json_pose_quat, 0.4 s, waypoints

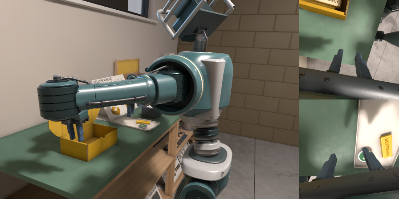R 468 -319 107, -1 -1 -100, 21 -98 1, 63. L 415 219 161, -1 -17 -98, -100 1 1, 30. Base. Camera -160 870 526, 38 -89 -24, -91 -40 5
{"right": {"position": [0.468, -0.319, 0.107], "rotation": [0.004, 0.994, 0.107, -0.003], "gripper": 0.063}, "left": {"position": [0.415, 0.219, 0.161], "rotation": [0.066, 0.700, -0.709, 0.058], "gripper": 0.030}, "base": [0.000, 0.000, 0.000]}

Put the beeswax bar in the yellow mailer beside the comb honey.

{"right": {"position": [0.447, -0.458, 0.077], "rotation": [0.003, 0.989, 0.149, -0.004]}}
